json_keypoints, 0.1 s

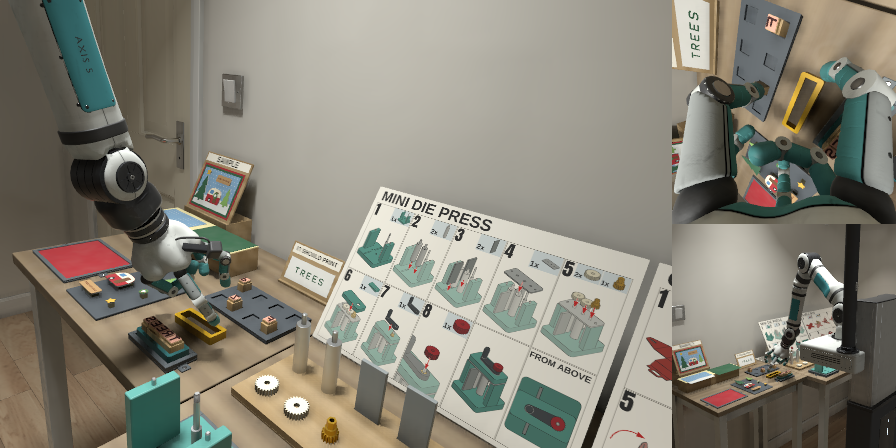R 609 -88 75, 53 3 -85, -72 55 -43, 80, tips 0 -49 146, 70 -23 146, -13 -17 93, -43 59 147, -46 -15 146. Base. Camera 249 -661 425, 74 60 -30, 65 -75 11
{"arm": {"points": [545.5, -91.5, 177.0, 644.6, -114.9, 96.4, 572.9, -60.3, 53.9], "thumb": [0.0, -49.0, 146.2], "index": [69.8, -22.7, 146.5], "middle": [-12.7, -16.8, 93.4], "ring": [-43.1, 59.4, 146.5], "little": [-46.2, -14.9, 146.2]}, "base": [0.0, 0.0, 0.000]}

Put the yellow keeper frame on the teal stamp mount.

{"arm": {"points": [552.9, -91.7, 163.9, 652.0, -115.2, 83.1, 580.2, -60.5, 40.7], "thumb": [0.0, -48.9, 146.2], "index": [69.6, -22.3, 147.2], "middle": [-12.8, -16.8, 93.1], "ring": [-43.3, 59.5, 146.4], "little": [-46.3, -15.0, 146.1]}, "base": [0.0, -0.3, 0.000]}
